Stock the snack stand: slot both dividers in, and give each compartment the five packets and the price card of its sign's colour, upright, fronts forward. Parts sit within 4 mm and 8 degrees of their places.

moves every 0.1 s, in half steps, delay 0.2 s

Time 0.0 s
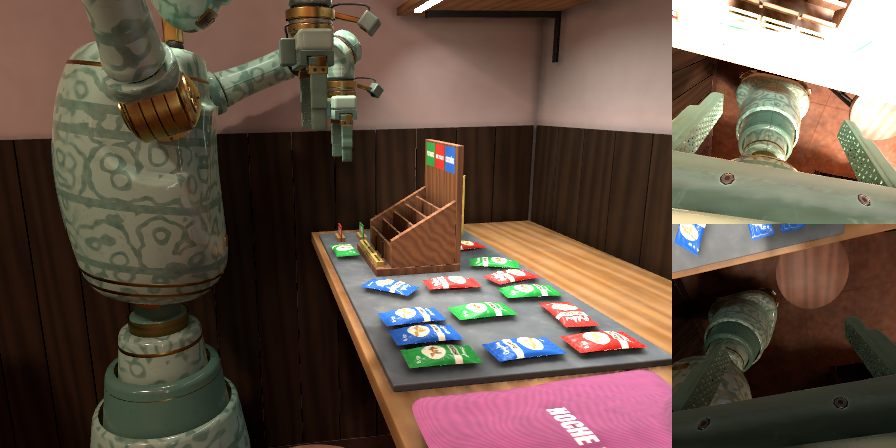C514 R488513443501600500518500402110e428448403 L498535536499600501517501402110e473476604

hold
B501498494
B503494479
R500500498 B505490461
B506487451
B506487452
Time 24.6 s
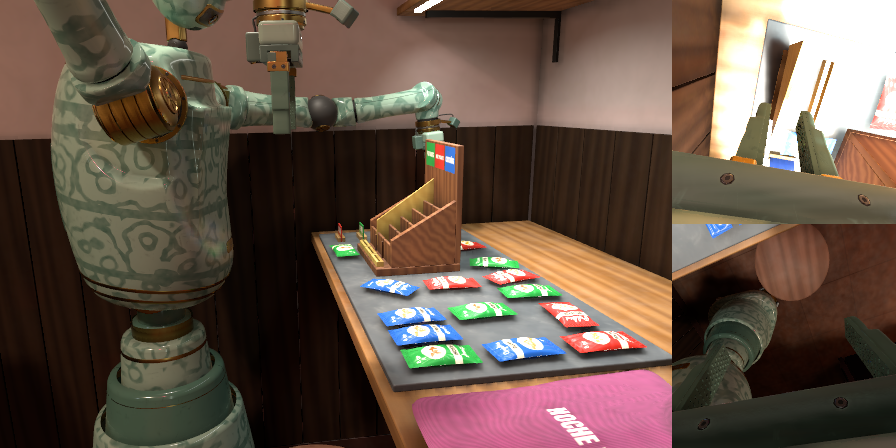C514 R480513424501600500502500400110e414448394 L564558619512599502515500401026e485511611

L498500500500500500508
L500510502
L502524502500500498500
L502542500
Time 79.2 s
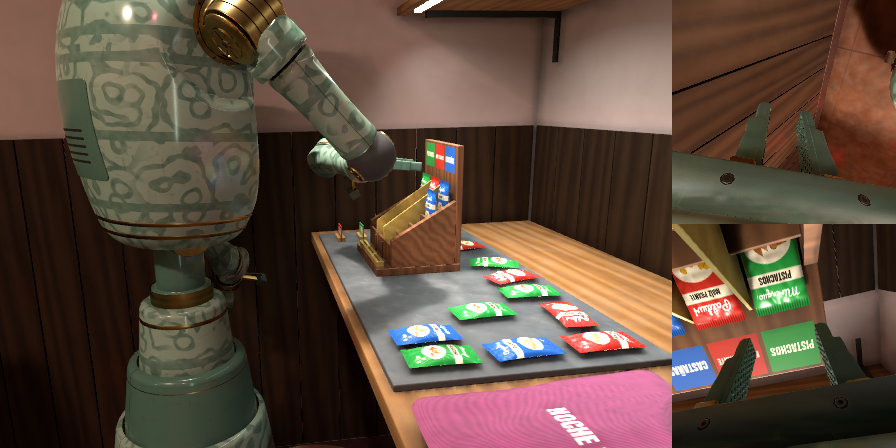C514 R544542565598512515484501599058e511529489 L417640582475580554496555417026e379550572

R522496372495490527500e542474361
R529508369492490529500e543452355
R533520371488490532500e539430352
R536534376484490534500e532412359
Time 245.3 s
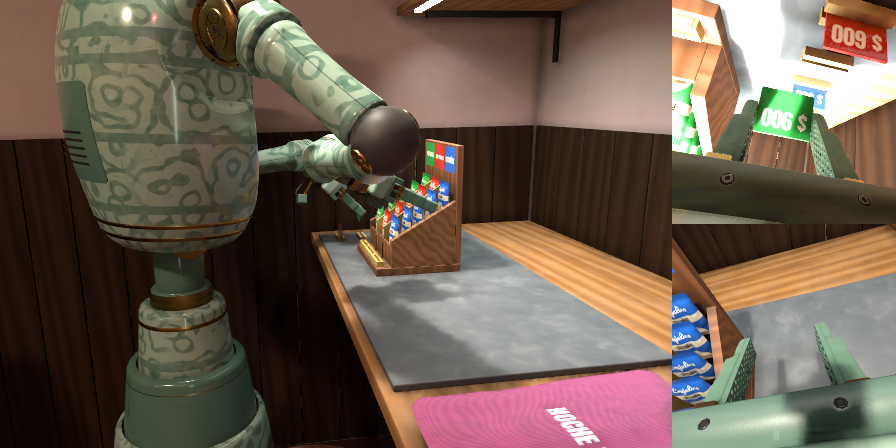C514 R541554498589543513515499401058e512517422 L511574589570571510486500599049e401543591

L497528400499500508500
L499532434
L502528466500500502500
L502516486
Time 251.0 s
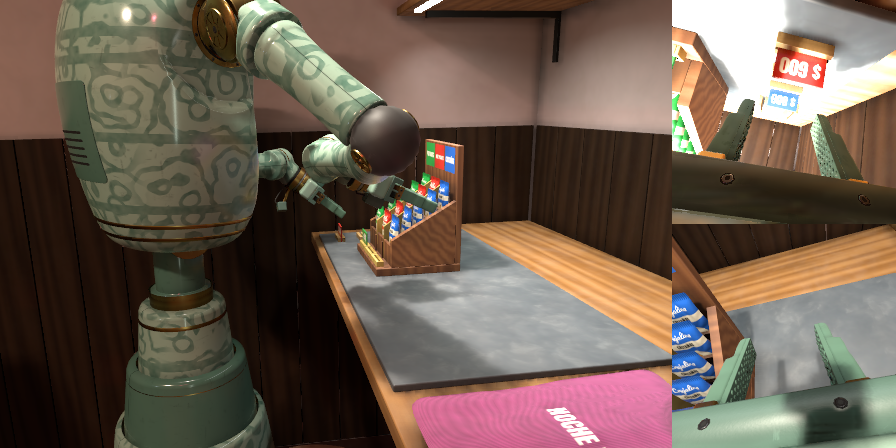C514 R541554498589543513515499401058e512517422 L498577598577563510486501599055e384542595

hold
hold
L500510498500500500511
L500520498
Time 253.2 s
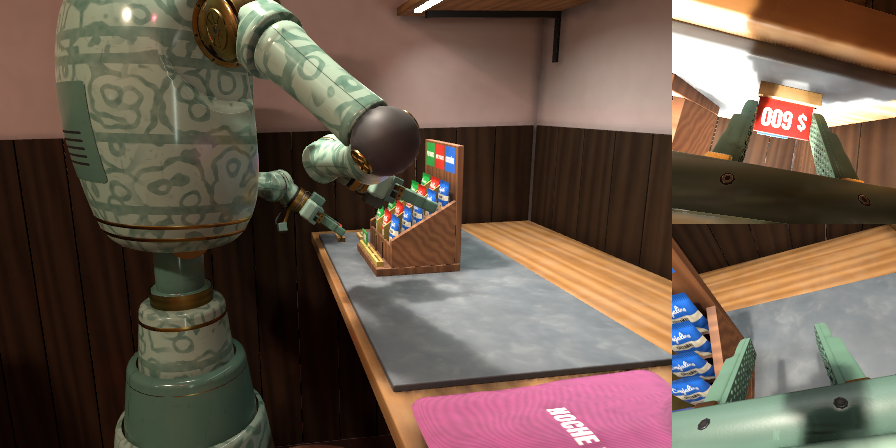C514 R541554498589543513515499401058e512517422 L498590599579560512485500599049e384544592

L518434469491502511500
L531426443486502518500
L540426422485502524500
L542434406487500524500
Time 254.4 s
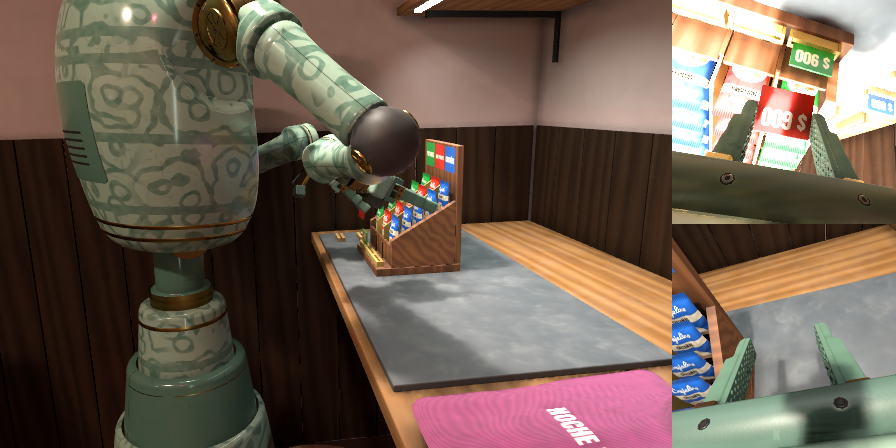C514 R541554498589543513515499401058e512517423 L512567554569572511482503598049e409547573

L511542489501504490500
L504524499499502496500
hold
hold
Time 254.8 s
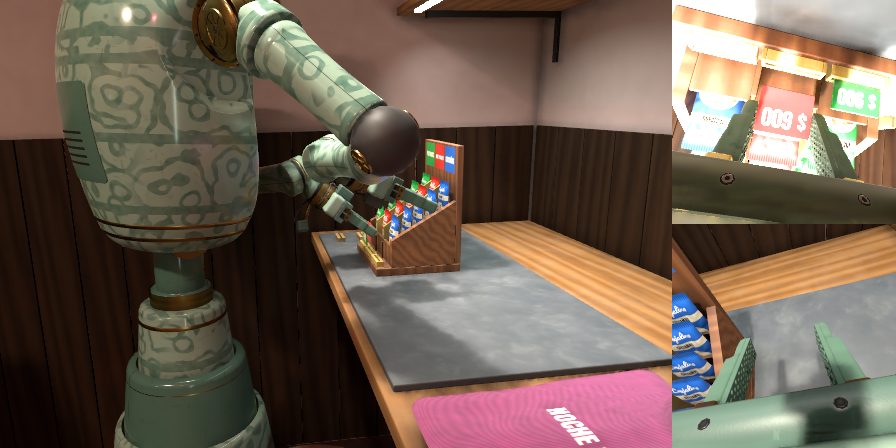C514 R541554498589543513515499401058e512517423 L516578545579561512485500599049e408547571

hold
L500500500
L500504500
L500508500
L500512500
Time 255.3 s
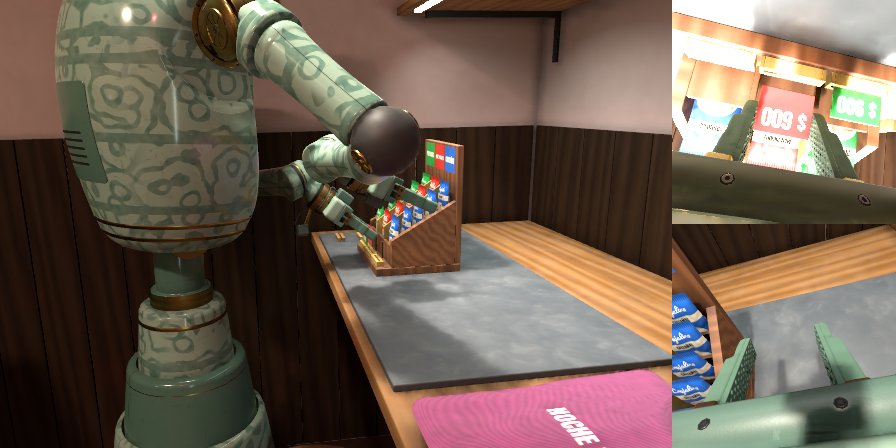C514 R541554498589543513515499401058e512517422 L516579545579560512485500599049e407547571

L500512502
L500508500
L500506500
L500506500
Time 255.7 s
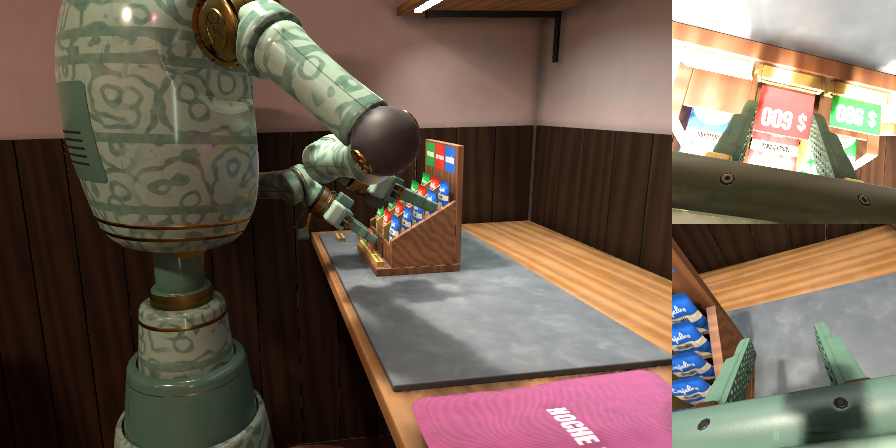C514 R541554498589543513515499401058e512517422 L516582546579560512485500599049e408547571

L500508500
L498510500
L498510500
L498510500
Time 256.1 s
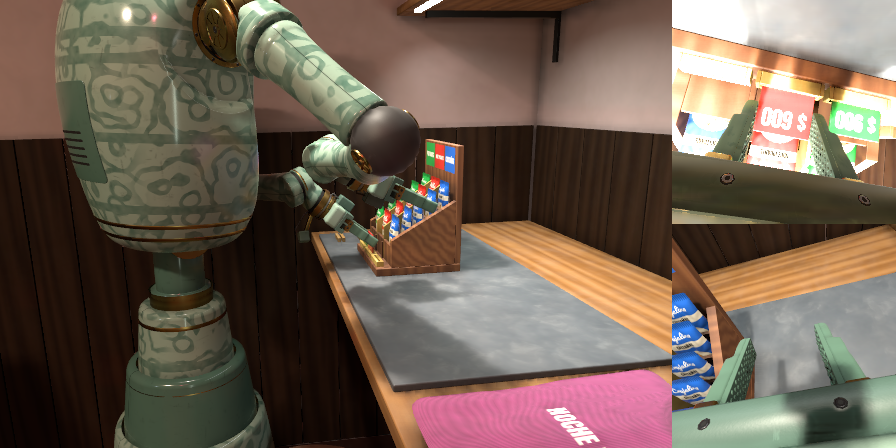C514 R541554498589543513515499401058e512517422 L516583545579560512485500599049e408547571

L500510500
L500508500
hold
hold
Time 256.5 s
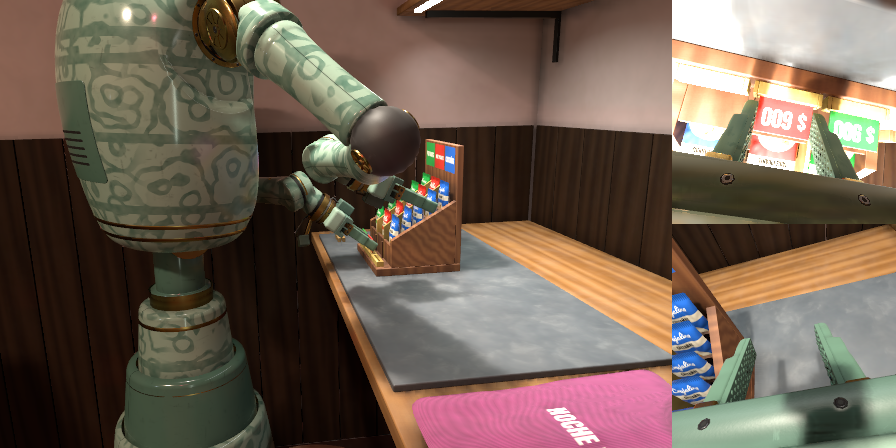C514 R541554498589543513515499401058e512517422 L516586546579560512485500599049e408547571

L498500500500500500510
L498500500500500500506
hold
L500500500
hold
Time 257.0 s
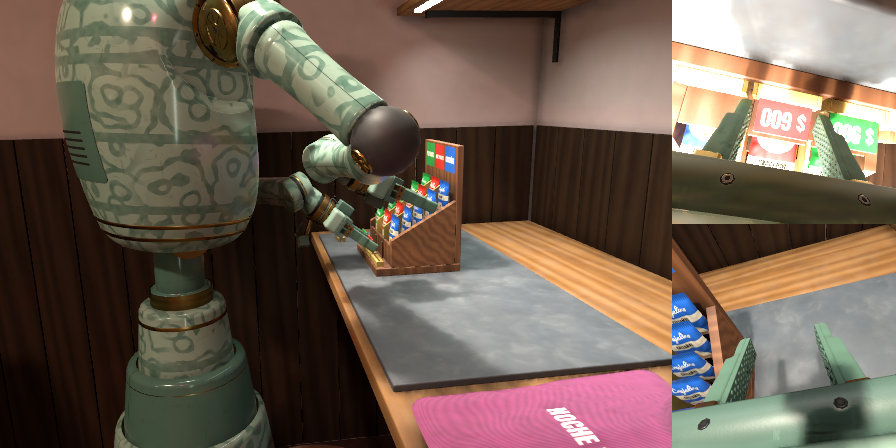C514 R541554498589543513515499401058e512517422 L516586546579560511485500599055e407547571

hold
hold
hold
hold
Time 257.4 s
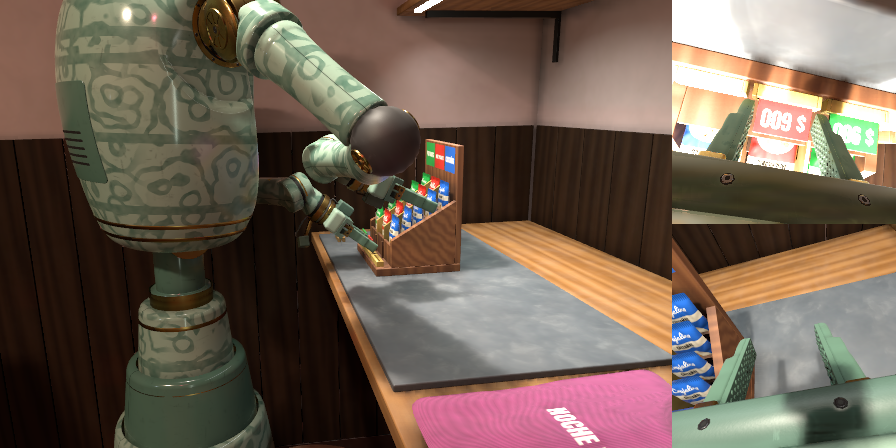C514 R541554498589543513515499401058e512517422 L516586546579560511485500599055e408547571

hold
hold
hold
L492486497
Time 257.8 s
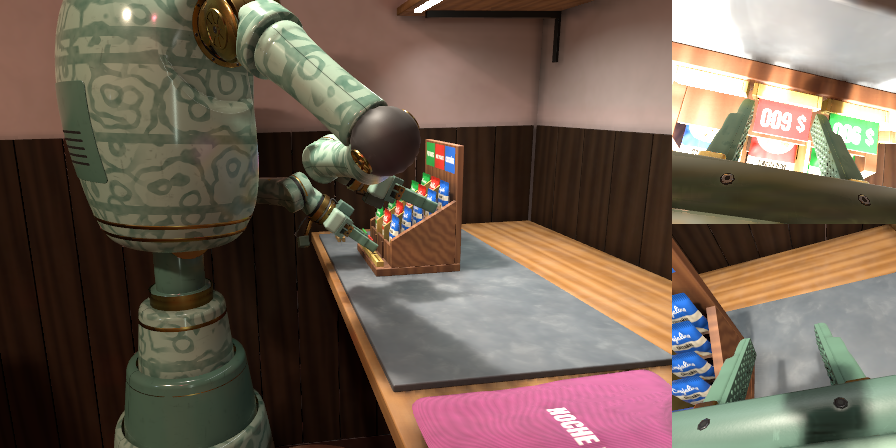C514 R541554498589543513515499401058e512517422 L516586546579560511485500599055e408547571

L482472498
L469458508502502502500
L463446523505504505500
L463442557506506513500
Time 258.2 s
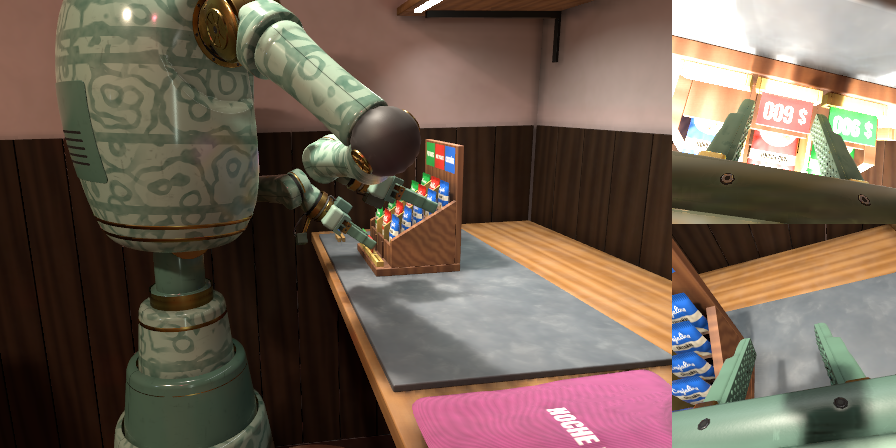C514 R541554498589543513515499401058e512517422 L514583545579560511486500599055e406548572

L469444589509508519500e486486562
L483452615509506519500
L498464625509502519500
L521482626504496516500
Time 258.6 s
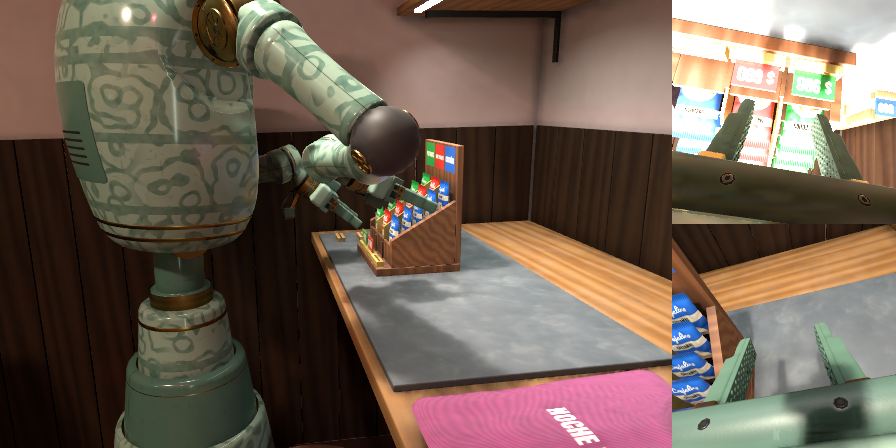C514 R541554498589543513515499401058e512517422 L507572556574566511490495599055e401547581

L540498620500492514500
L557520614495490509500e545466534
L566534600491492505500e549468522
L568544588490496503500e554466515
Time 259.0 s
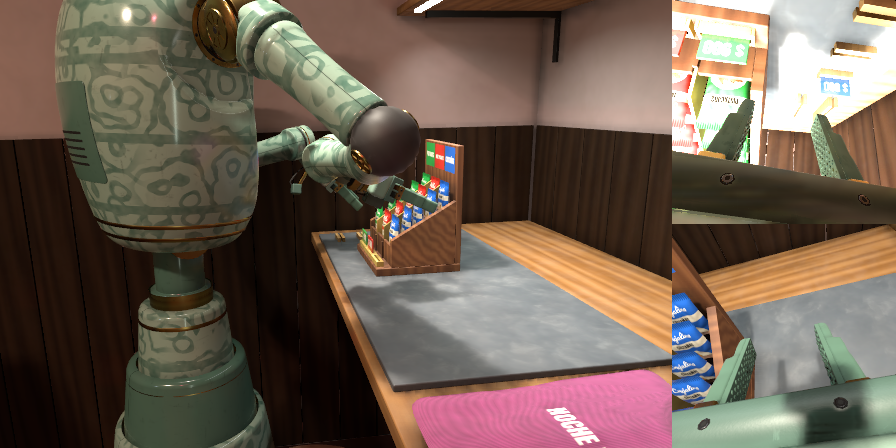C514 R541554498589543513515499401058e512517422 L509568578567573514490491599055e406539595

L562544573490498501500e556466509
L545538549492498499500
L528526529494500499500
L512514513
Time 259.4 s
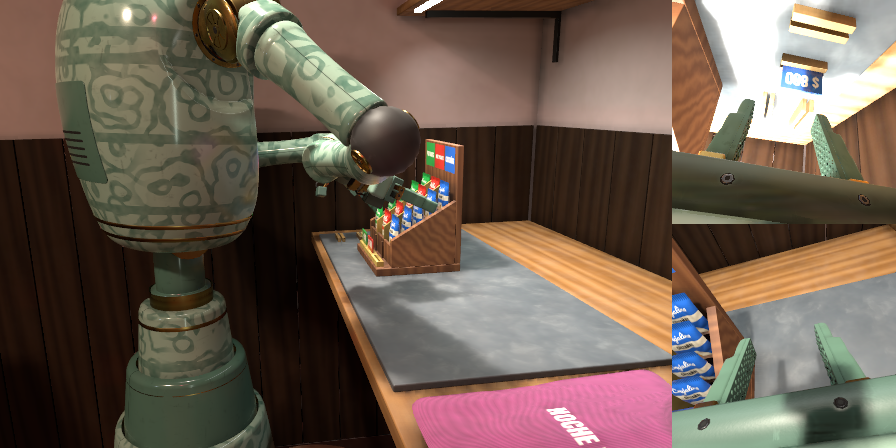C514 R541554498589543513515499401058e512517422 L524576600563577511486497599055e417532598

hold
hold
hold
hold
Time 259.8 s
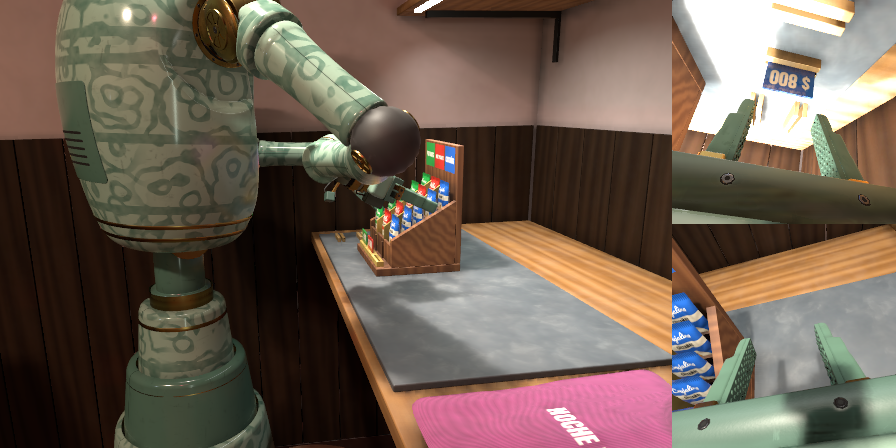C514 R541554498589543513515499401058e512517422 L528580604564577509486500599055e421530598

hold
L500500498
hold
hold
L498498498
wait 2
L502508500501500494511
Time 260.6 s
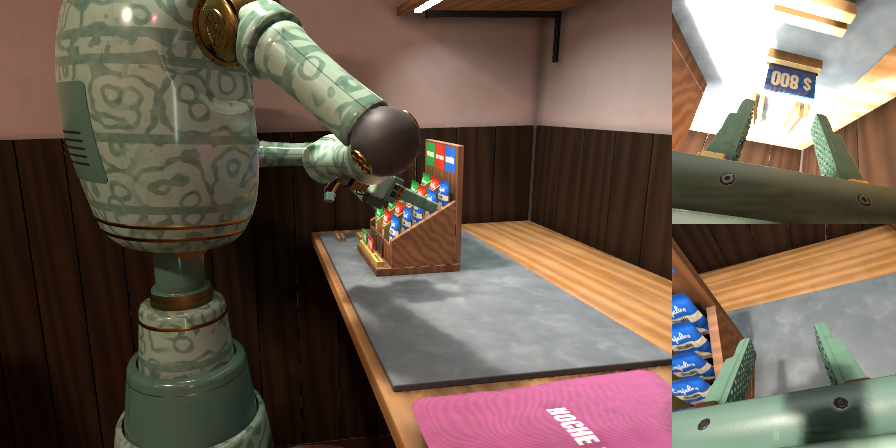C514 R541554498589543513515499401058e512517422 L528580604564577509486500599055e421530598

L502516500501500490500
L502532500502498484500
L502544502503498479500
L502542500502500484500
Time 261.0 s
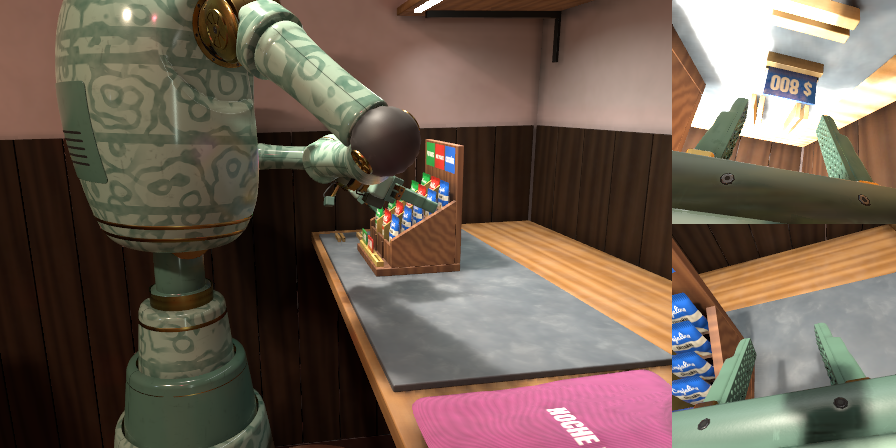C514 R541554498589543513515499401058e512517422 L528582604567574510486500599066e420531597

L500530500
L500516500
hold
hold
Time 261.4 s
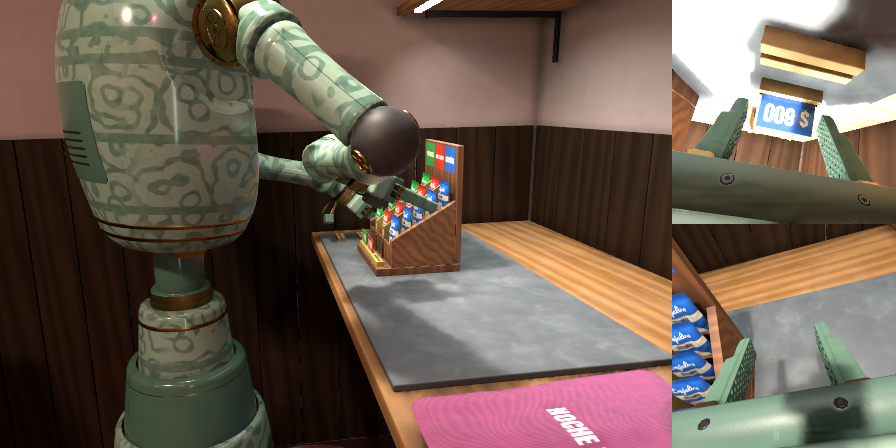C514 R541554498589543513515499401058e512517422 L528590604573567511485501599066e418534595

hold
L498498500500500500480
hold
hold
L500500500
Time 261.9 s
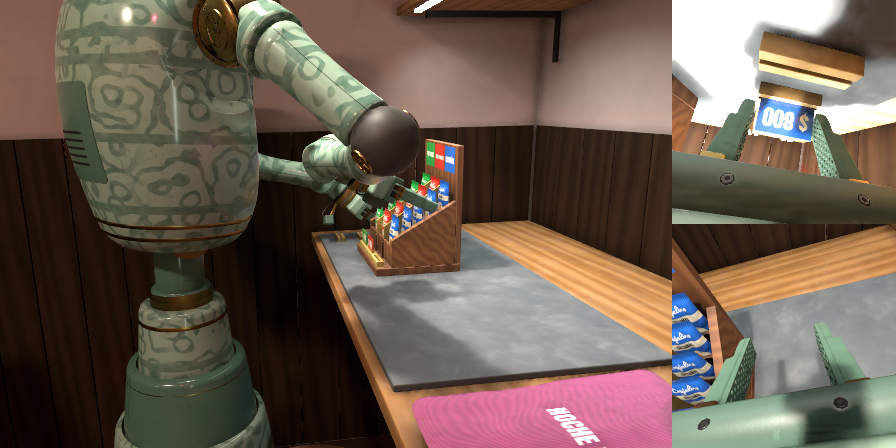C514 R541554498589543513515499401058e512517422 L528590604573567511485500599049e418534594

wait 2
L500482500
L499460496500500502500
L491430481495498507500
L481406460490498513500
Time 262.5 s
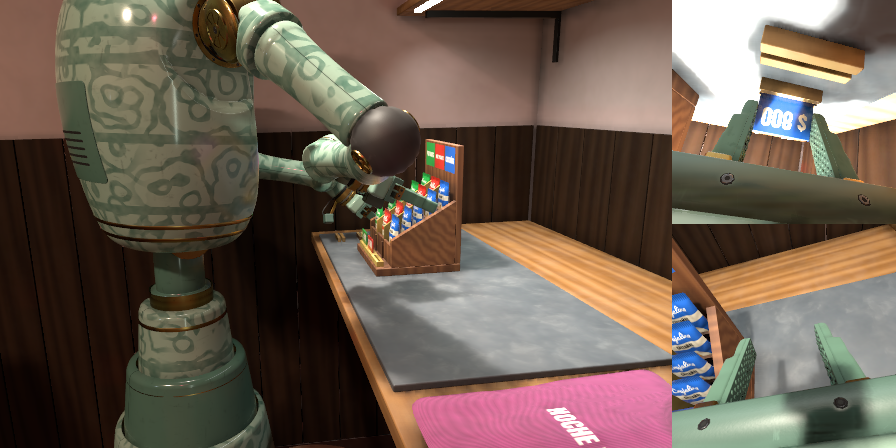C514 R541554498589543513515499401058e512517422 L528588604573567511485500599049e418534595

L472392437486498520500
L467394420487496522500
L465402406489496524500
L464416392493498523500
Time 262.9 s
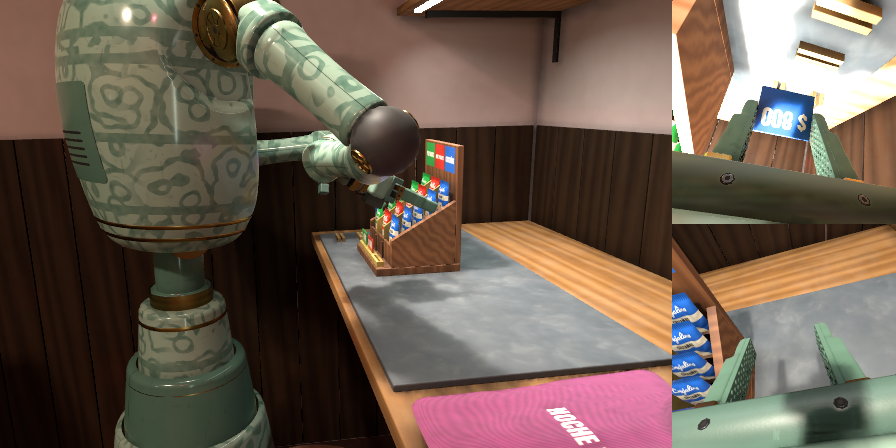C514 R541554498589543513515499401058e512517422 L524569594566575507483506598049e416533598

L466444377501498520500
L471476369508500515500
L476510366511502509500
L481536367512504500500e514528422
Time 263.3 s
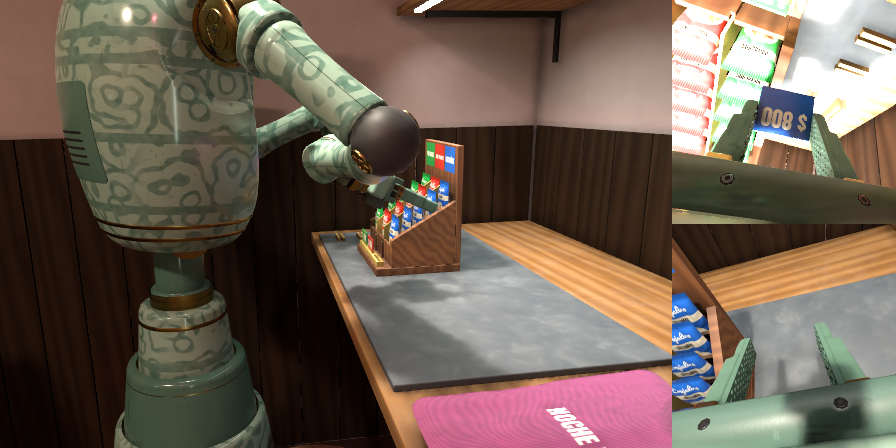C514 R541554498589543513515499401058e512517422 L517555572554584506480506598049e422532594

L486556375509504493500
L490568380507504489500
L494576392502504486500
L496576408500506484500
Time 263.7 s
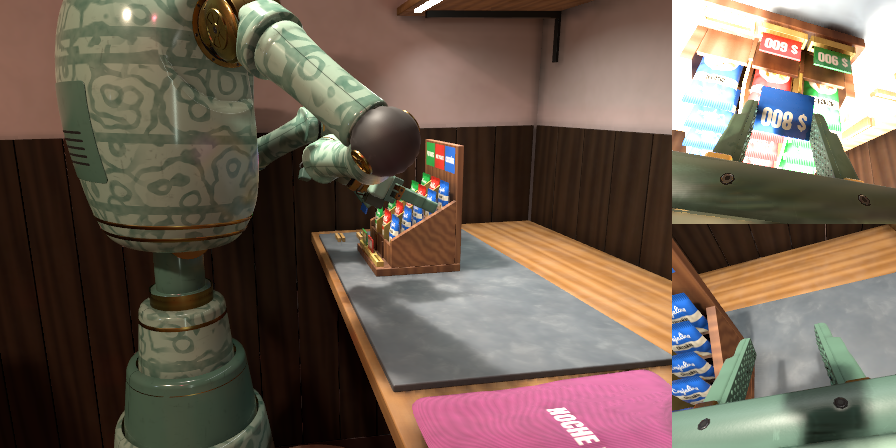C514 R541554498589543513515499401058e512517423 L513563545555583511482498598049e425537579

L498564438498506488500
L502546469497504492500
L503524490
hold
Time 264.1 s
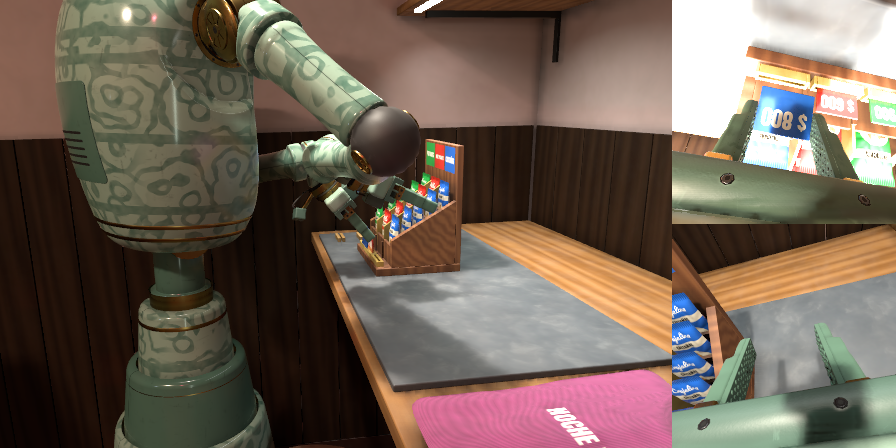C514 R541554498589543513515499401058e512517423 L513577529563577510485499599049e424540571

L500500500500500500500
hold
L500500500500500498500
L510502501501500492500
L519506504502500486500
